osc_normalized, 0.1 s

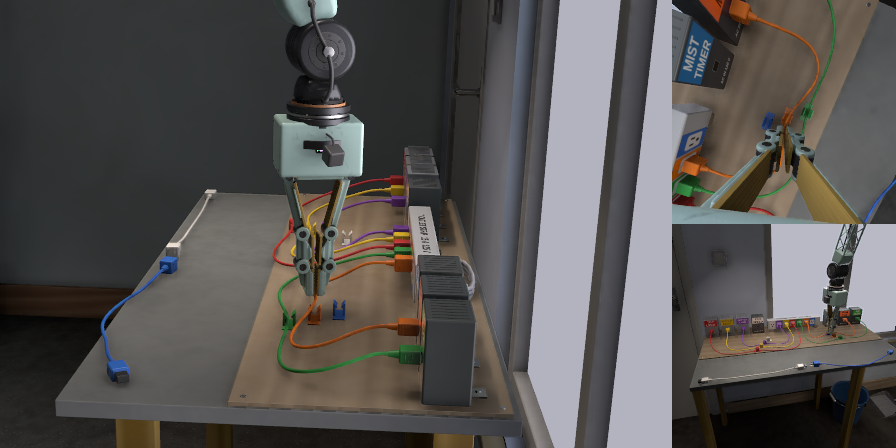R 730 219 860, 0 0 -100, -97 -23 0, 3. Base. Camera 820 -1160 1330, -4 96 -27, 100 5 3

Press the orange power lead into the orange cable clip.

[0.000, 0.000, 0.000, 0.000, 0.000, 0.000, 1.00, 0.000, 0.000, 0.000]
